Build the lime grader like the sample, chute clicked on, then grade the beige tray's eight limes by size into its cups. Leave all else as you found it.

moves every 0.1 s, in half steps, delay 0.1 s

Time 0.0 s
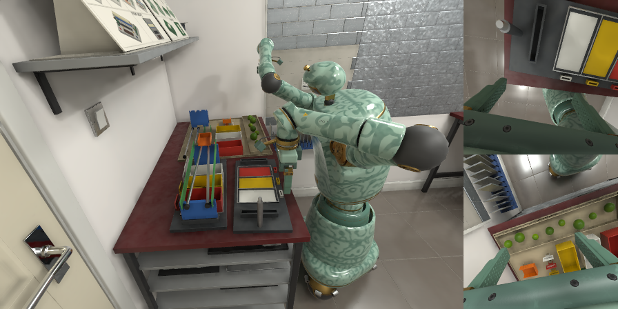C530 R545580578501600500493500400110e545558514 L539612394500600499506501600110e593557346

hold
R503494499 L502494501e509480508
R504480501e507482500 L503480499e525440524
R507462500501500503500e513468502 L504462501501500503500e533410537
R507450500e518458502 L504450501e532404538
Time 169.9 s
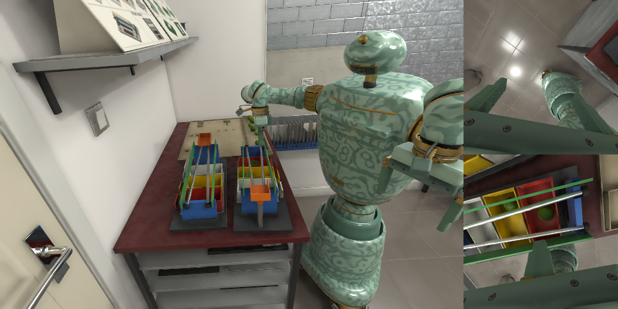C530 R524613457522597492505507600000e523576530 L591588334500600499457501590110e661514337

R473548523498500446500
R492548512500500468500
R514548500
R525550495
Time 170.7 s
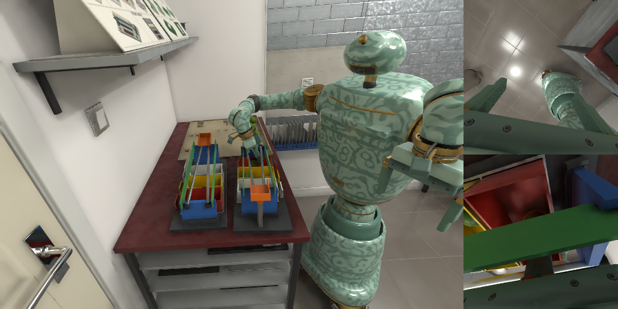C530 R528634458541591491507507600000e526588532 L591588334500600499457501590110e661514337

R503508499501500503500
R490504500500500517500
R478508500500500529500
R473504501501500527500
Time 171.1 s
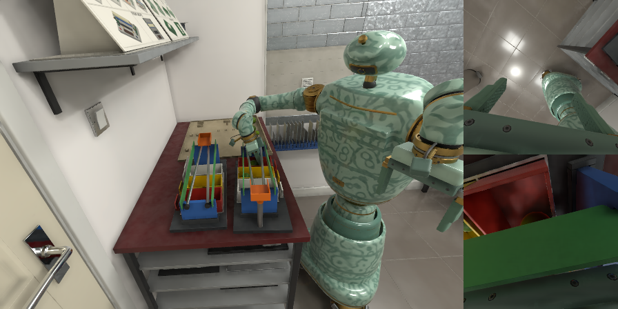C530 R526636458528596492505507600000e526588533 L591588334500600499457501590110e661514337

R473498501500500524500
R474496502501500534500
R474496502501500544500
R476498500500500539500
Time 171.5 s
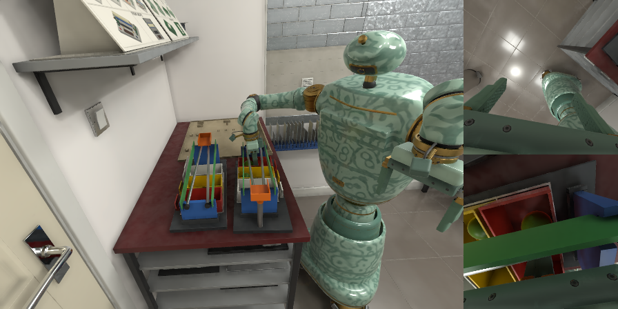C530 R520635458505600492504508600000e526586534 L591588334500600499457501590110e661514337

R476500500500500524500
R484498502
R496486502501500503500
R503460502
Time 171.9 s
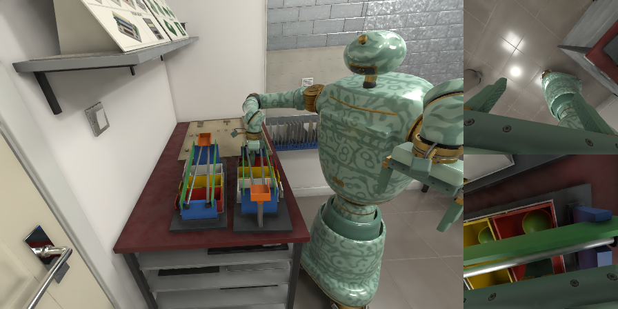C530 R517634458493600493503508600000e526585535 L591588334500600499457501590110e661514337

R507438504
R507428507
R506428506
R507428504
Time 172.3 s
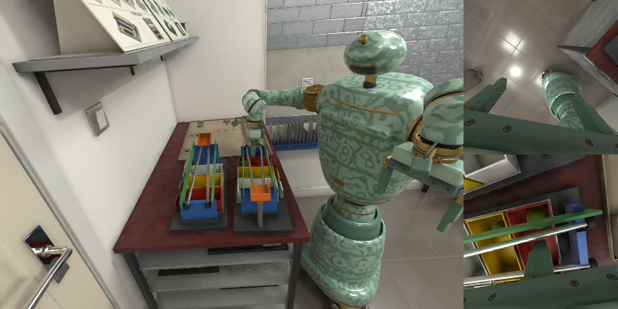C530 R518620459493599492503508600000e526578535 L591588334500600499457501590110e661514337

R511430502499500502500
R533440484499500509500
R554450466502500516500
R554462466502500516500
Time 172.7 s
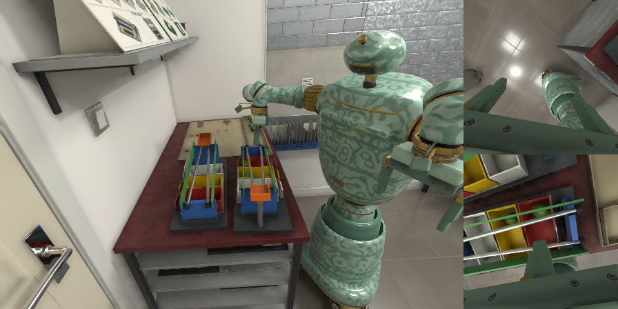C530 R526605455485599492502508600000e522571529 L591588334500600499457501590110e661514337

R541472475499500512500
R521486487
R507496497
R503500499500500500500
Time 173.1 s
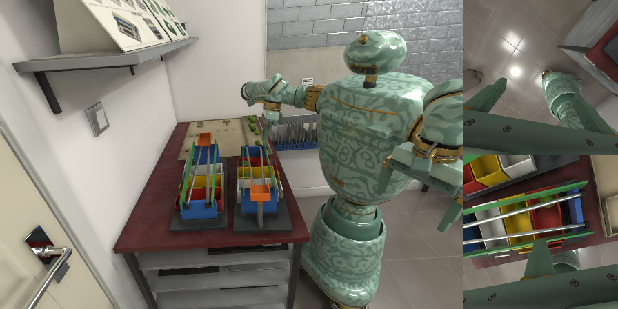C530 R530602453481598492502508600000e520568523 L591588334500600499457501590110e661514337

hold
R500500500
R498500503
R487506520501498498500
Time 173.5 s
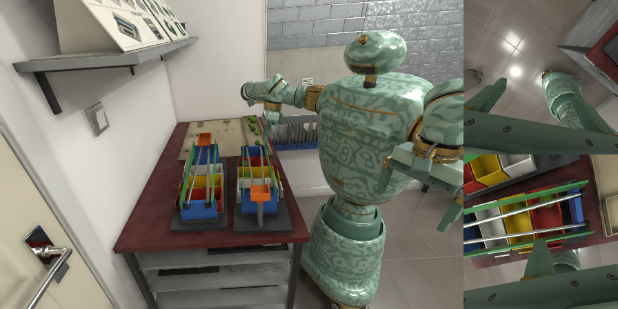C530 R530603453481598492502508600000e520569524 L591588334500600499457501590110e661514337

R472514541502498497540
R459522571502500494540
R455530592503500492531
R458534605503498492500
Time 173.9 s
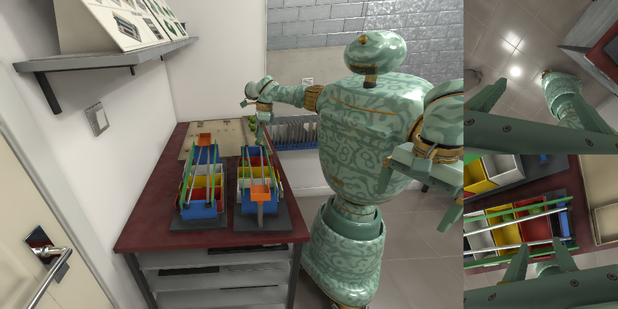C530 R522607467485599494501507600046e529572541 L591588334500600499457501590110e661514337

R467534610504498493500
R482536616506498492500
R497536616506498492500
R509536615504498493500
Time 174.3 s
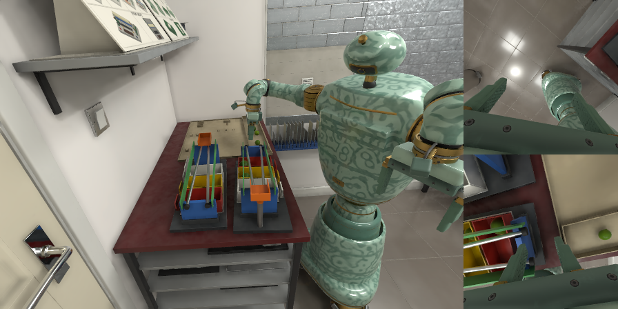C530 R517616492492600496500504600046e549572560 L591588334500600499457501590110e661514337

R523534612504498493500
R538534612506498492500
R547534606504498491500e611486536
R546538586e596492522
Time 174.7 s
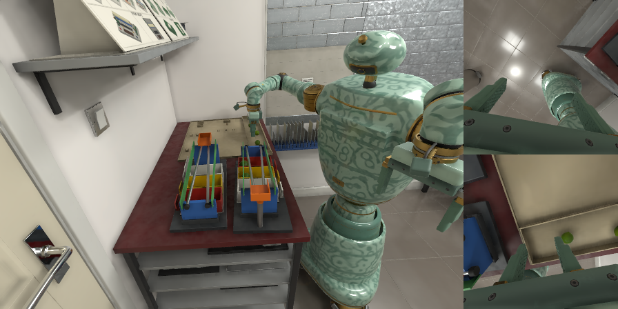C530 R525624517498600499498501600046e575568571 L591588334500600499457501590110e661514337

R538542565502500497500
R524546536
R508542513
R501526503501500498500
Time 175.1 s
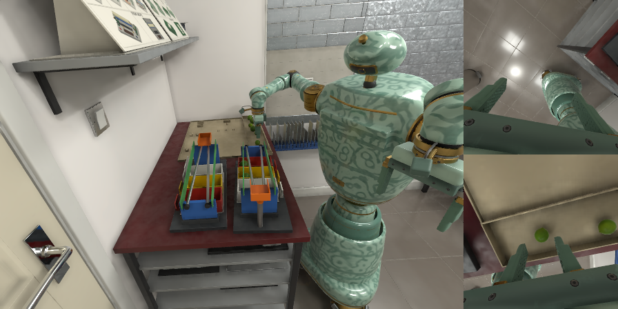C530 R530633526500600500498500600046e585567573 L591588334500600499457501590110e661514337

R500508500
hold
hold
R500520500
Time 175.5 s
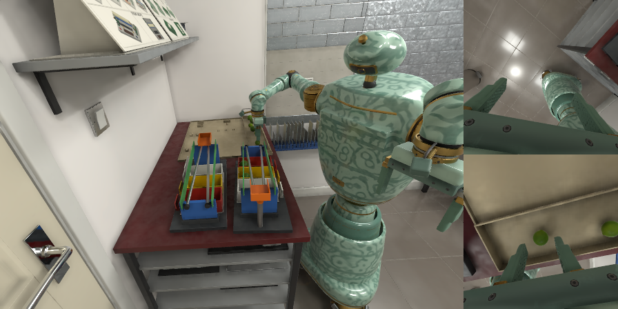C530 R530635526501600500498500600046e584567572 L591588334500600499457501590110e661514337

R500540500
R500544500
R502538501
R502522501
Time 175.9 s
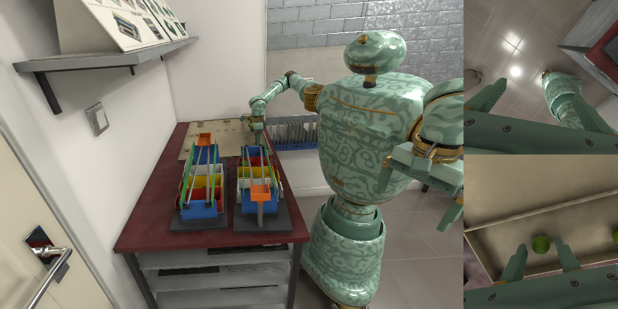C530 R530644526501600500498500600046e581567572 L591588334500600499457501590110e661514337

R500506500
hold
R500498500502500501480
hold
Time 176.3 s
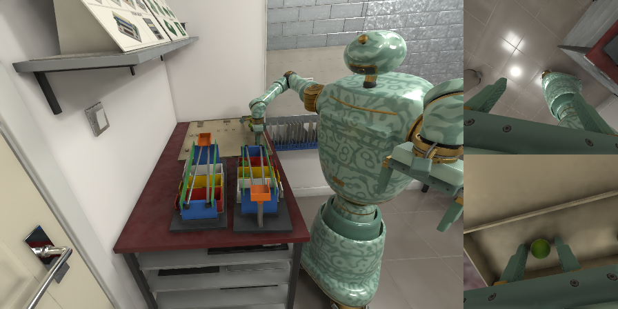C530 R530644526501600501498499600030e581567572 L591588334500600499457501590110e661514337

hold
hold
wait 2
R500474500500500500497
R501442498e518500502
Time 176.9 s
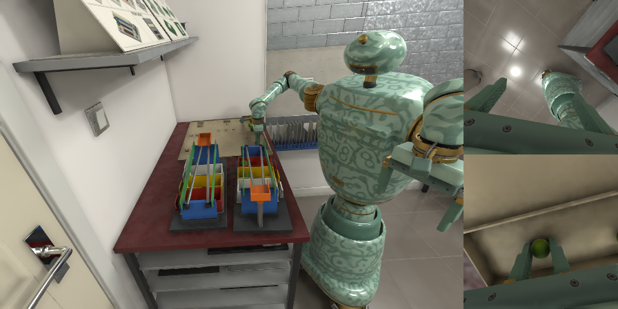C530 R530644526500600501498499600029e582567572 L591588334500600499457501590110e661514337

R500414486
R498398467498500499500
R495406436496500499500
R494424409
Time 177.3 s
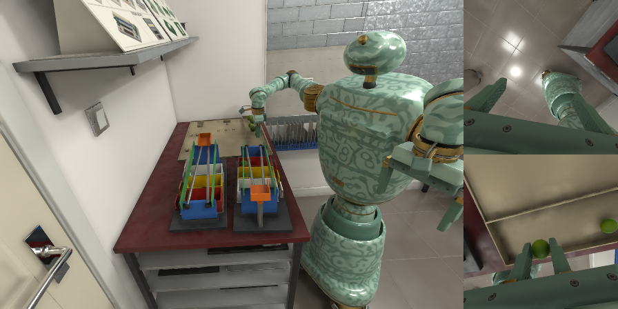C530 R529622518500600499498501600029e579567572 L591588334500600499457501590110e661514337

R492448391497502498500
R491466381496502499500
R491474378496500499500
R490478375496500499500e369518419
